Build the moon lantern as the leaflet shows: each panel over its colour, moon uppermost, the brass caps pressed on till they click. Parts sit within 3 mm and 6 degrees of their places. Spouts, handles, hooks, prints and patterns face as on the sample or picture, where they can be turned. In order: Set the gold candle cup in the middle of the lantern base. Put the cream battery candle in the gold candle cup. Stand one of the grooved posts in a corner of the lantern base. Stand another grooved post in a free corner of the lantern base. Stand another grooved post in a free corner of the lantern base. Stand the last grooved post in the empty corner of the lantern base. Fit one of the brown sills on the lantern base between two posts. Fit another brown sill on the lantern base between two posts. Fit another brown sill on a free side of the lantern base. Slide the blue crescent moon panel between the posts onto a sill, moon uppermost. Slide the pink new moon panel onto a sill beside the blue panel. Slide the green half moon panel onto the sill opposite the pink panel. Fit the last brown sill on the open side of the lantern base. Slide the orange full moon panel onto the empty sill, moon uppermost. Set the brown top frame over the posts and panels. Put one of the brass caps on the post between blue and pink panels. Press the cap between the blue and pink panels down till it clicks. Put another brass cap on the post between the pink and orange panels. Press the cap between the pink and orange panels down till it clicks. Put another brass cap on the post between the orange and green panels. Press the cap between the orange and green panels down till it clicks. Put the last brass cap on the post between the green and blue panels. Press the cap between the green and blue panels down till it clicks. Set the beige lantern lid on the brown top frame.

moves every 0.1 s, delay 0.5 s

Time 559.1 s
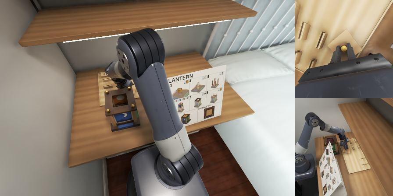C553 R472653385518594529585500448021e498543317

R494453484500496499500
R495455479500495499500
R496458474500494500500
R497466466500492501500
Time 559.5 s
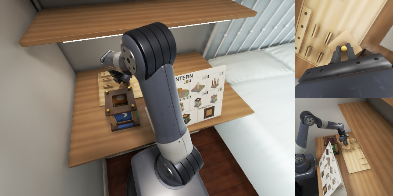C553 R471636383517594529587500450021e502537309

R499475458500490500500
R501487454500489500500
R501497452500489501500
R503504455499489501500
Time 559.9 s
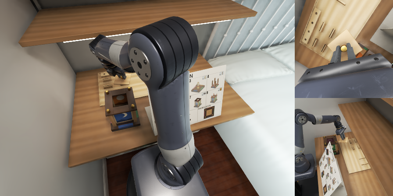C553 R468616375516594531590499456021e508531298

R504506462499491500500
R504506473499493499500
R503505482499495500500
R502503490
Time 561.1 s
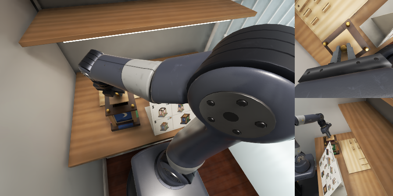C553 R469610341505594533599500484021e527524273

R501503499502500504500
R501505500
R501507500
R502505499
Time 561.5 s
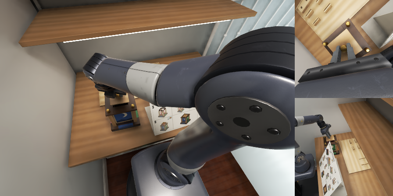C553 R469612341500593536599506484021e529524272

R503501499
R502500499499500499500
R500502500498500497500
R499503501498500495500
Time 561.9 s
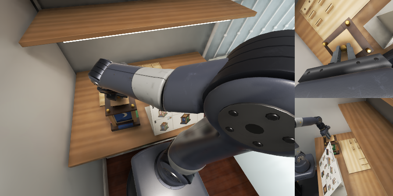C553 R469614340496592539598511484021e531524270

R500503501497500494500
R500502501497500496500
R500502500498500497500
R500503500
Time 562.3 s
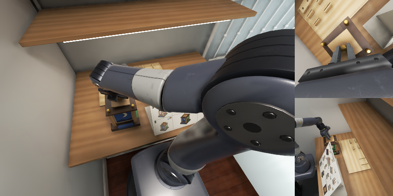C553 R470615340497592538598509484021e531524271

R499505501
R500504501
hold
hold
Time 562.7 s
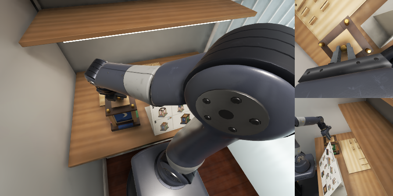C553 R469617340504594534599502483021e527524274

R501500500
R501499500500500500513
hold
hold
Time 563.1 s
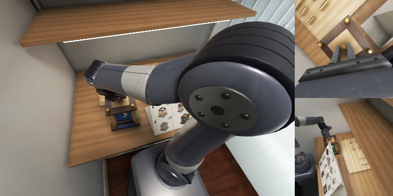C553 R469618341505594534599501484021e525524275

R500499500
hold
hold
hold
R501491498
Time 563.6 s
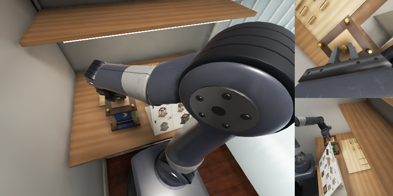C553 R469618341505594534599501484034e525524275

R500481495
R499471491
R498465487
R496461478
R494461470
R495464469
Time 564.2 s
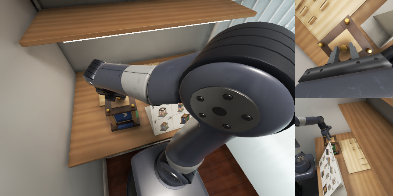C553 R469616340505594534599501484034e526524274

R497468474
R499477481
R500485487
R500492494
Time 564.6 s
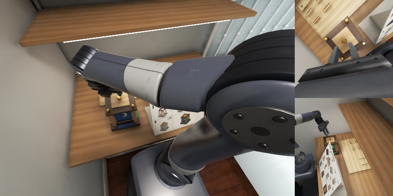C553 R468602334505594534599501484034e532524270

hold
hold
hold
R501499500
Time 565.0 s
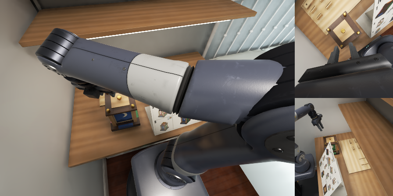C553 R466589323505594535599501484034e539525267

hold
hold
hold
hold
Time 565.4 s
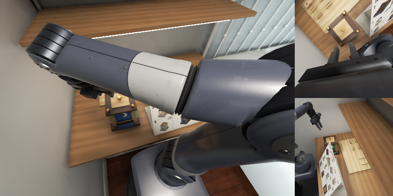C553 R466586321505594534599501484034e539525267

hold
hold
hold
hold
hold
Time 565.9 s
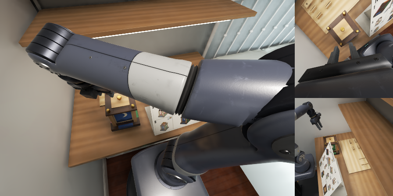C553 R466586321505594534599501484034e539525267

hold
hold
hold
hold
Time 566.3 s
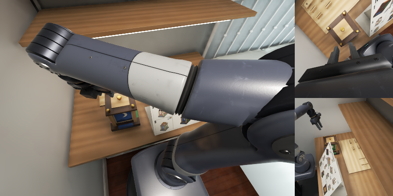C553 R466586321505594534599501483034e539525267

done
